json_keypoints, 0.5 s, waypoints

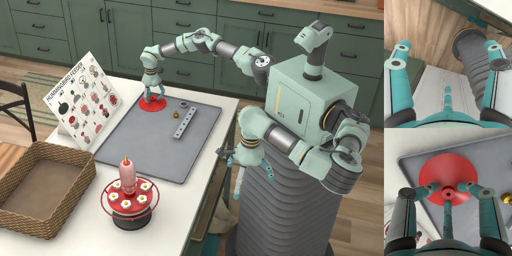R 260 -764 40, 0 1 -100, 7 100 1, 43, tips 0 -30 147, 26 15 146, -25 14 147. L 430 142 323, 0 0 -100, 0 -100 0, 142, tips 0 82 147, 71 -41 147, -71 -41 147. Base. Camera 1163 898 1362, -44 -64 -63, -83 56 1
{"right": {"points": [260.5, -764.9, 159.9, 257.9, -795.5, 39.7, 262.6, -732.9, 40.1], "thumb": [0.0, -29.5, 146.8], "index": [25.6, 14.9, 146.4], "middle": [-25.3, 14.3, 146.8]}, "left": {"points": [429.8, 141.8, 443.4, 429.5, 61.0, 323.2, 429.5, 223.1, 323.5], "thumb": [0.0, 82.0, 146.6], "index": [71.1, -41.0, 146.5], "middle": [-71.1, -41.0, 146.5]}, "base": [0.0, 0.0, 0.000]}

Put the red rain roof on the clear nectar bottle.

{"right": {"points": [260.5, -764.7, 160.0, 258.6, -788.6, 39.9, 262.3, -739.6, 40.1], "thumb": [0.0, -21.1, 146.8], "index": [19.7, 11.8, 146.4], "middle": [-18.0, 10.1, 146.9]}, "left": {"points": [429.3, 142.3, 443.9, 429.2, 61.2, 323.9, 429.1, 223.3, 323.9]}}
